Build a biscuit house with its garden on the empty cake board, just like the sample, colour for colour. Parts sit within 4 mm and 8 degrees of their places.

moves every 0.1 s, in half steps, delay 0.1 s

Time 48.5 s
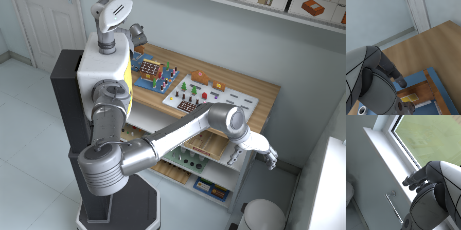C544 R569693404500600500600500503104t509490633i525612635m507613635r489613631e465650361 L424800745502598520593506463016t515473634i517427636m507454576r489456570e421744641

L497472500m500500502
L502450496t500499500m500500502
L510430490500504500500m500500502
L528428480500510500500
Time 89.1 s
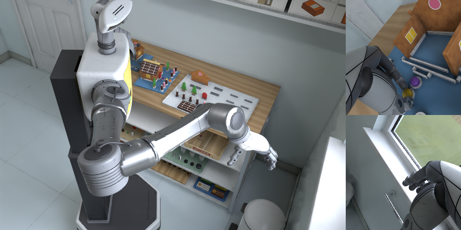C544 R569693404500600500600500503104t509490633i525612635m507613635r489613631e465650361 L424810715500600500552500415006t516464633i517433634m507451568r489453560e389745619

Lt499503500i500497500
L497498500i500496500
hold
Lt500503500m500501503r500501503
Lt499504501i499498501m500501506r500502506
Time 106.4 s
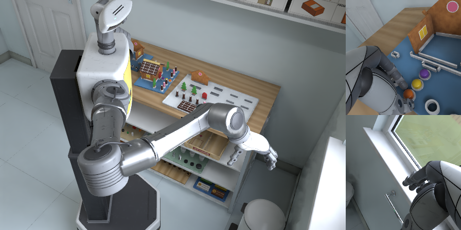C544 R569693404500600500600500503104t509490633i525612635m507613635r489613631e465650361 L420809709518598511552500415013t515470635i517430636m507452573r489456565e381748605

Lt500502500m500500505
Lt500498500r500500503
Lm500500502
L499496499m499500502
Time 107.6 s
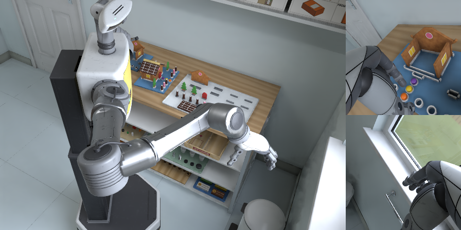C544 R569693404500600500600500503104t509490633i525612635m507613635r489613631e465650361 L434787701516598509544501410018t515474634i516425636m507453580r489457571e376741608

L582442450497518503500e509490530
L585446450497518503500e516494534
L589464446498520504500e527502535
L594480445498520504500e536510535
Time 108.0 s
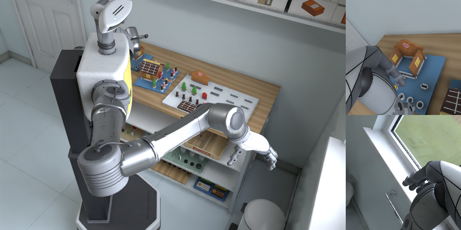C544 R569693404500600500600500503104t509490633i525612635m507613635r489613631e465650361 L452775690515599507531502405018t515474634i516425636m507453580r489457571e378740613

L598492444498520504500e544516535
L597498442497520503500e550520536
L597500442497522503500e555520536
L597500442500522503500e562520537
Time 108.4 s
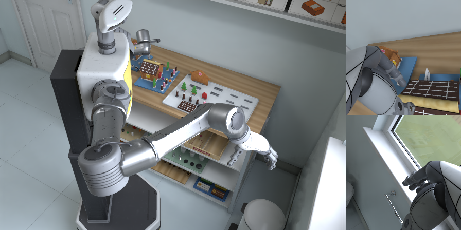C544 R569693404500600500600500503104t509490633i525612635m507613635r489613631e465650361 L473774677512599504517502401018t515474634i516425636m507453580r489457571e387743621

L597498442500520503500e570520536
L594500442498520504500e575522534
L594506442498520504500e580522529
L594512442500520503500e580524524
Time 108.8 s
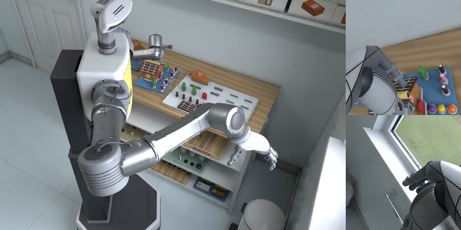C544 R569693404500600500600500503104t509490633i525612635m507613635r489613631e465650361 L494774665509599503502503400018t515474634i516425636m507453580r489457571e402747629

L592518444500520503500e583524518
L592522444500520503500e583524513
L592522444500520503500e586522507
L592522444500520503500e586520501
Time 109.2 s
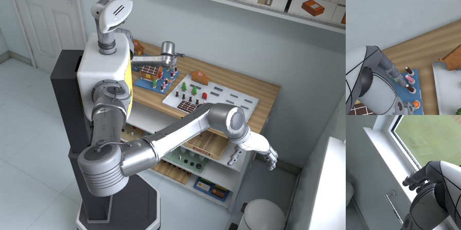C544 R569693404500600500600500503104t509490633i525612635m507613635r489613631e465650361 L515778652507600503487504401018t515474634i516425636m507453580r489457571e420752633

L592522444500520503500e585520497
L592522444499520501500e587518493
L592522444500520500500e585516489
L591524442501522501500e584514484
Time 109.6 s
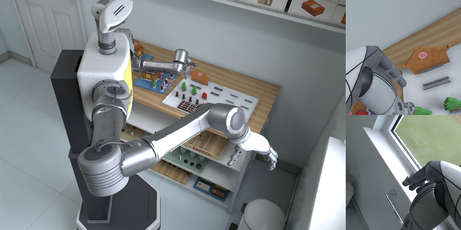C544 R569693404500600500600500503104t509490633i525612635m507613635r489613631e465650361 L536783640505600503472504404018t515474634i516425636m507453580r489457571e440756633

L590526443501520501500e583512480
L587530446501518501500e579510478
L575538454500516500500
L559544464500514500500
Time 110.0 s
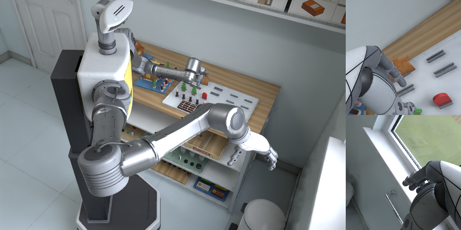C544 R569693403500600500600500503104t509490633i525612635m507613635r489613631e465650361 L555790627503600505459505409018t515474634i516425636m507453580r489457571e458759629

L535536478
L513524491499504499500
L501512499
hold
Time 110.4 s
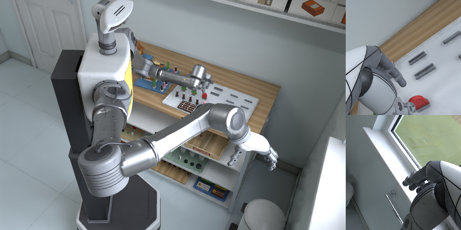C544 R569693403500600500600500503104t509490633i525612635m507613635r489613631e464650361 L562797623502600505454505412018t515474634i516425636m507453580r489457571e465761625

L499500501
hold
L497502500t500499500i500503500
L497520500t500498500i500504499
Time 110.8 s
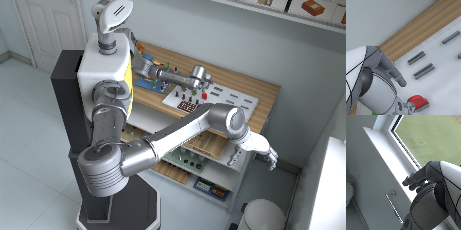C544 R569693403500600500600500503104t509490633i525612635m507613635r489613631e465650361 L562797623503600505454505412018t515474634i516425636m507453580r489457571e465761625

L497538500t501493499i501508498m500500498r500500498
L497538500t500501500i500501500m500499500r501500500
L496528501t500501500m500500501r500500501
L496514501i499497501r500500501
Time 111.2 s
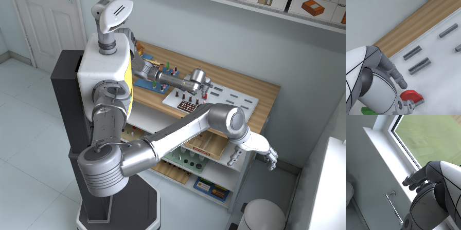C544 R569693403500600500600500503104t509490633i525612635m507613635r489613631e464650361 L562804623502600504454505412013t515471634i517429635m507453579r490457571e464762623

hold
L499500501
hold
Lt500499501i500503500
Lt501496501i501506500
Lt501495500
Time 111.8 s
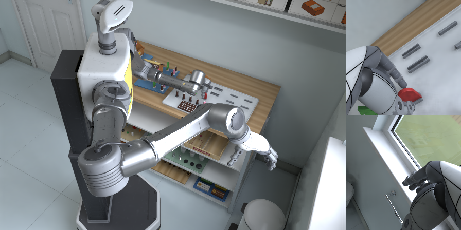C544 R569693403500600500600500503104t509490633i525612635m507613635r489613631e465650361 L562805623503600504454505412014t515471634i516429636m507453580r489457571e463763622

Lt501494500i500506500
Lt501494500i500506500
Lt501495500i500506500
Lt501495500i501507500
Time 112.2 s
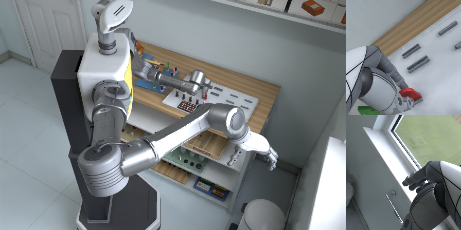C544 R569693403500600500600500503104t509490633i525612635m507613635r489613631e465650361 L562805623503600504454505412003t516464635i517437636m507453580r489457571e463763623

Lt501495500i501506500
Lt501495500i501506499
Lt501497499i501505498
Lt501492497i502509497m500500498r500500498
